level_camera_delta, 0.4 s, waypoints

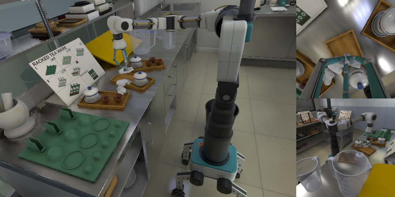R -210 538 1092, 0 100 -1, 100 0 5, 1, tips 0 -5 201, 6 4 201, -6 5 201. Base. Camera 1475, -5 59 81, 100 9 0

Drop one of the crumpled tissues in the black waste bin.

R642460558468532499513t500518493i482489492m519488491 B500500500
